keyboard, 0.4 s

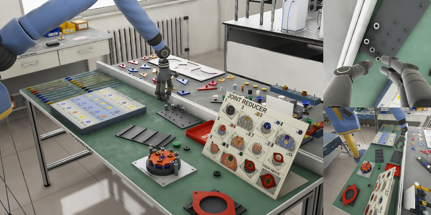R -23 821 1942, 0 100 -1, -53 -1 -85, 16, tips 0 -20 176, 15 19 178, -15 18 178. Base. Camera 905, -2 41 91, 100 6 0

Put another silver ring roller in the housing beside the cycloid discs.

> f9 w1 x1
